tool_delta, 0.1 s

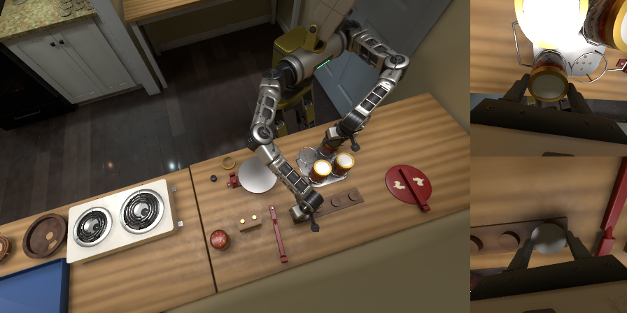R 201 993 203, 0 100 0, -92 0 -40, 66. L 366 907 503, -2 99 15, -99 0 -10, 72. Base. Camera 1030, -8 89 44, 100 9 0

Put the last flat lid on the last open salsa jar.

R500500500500500500495 L500500502500500500488 B500500500
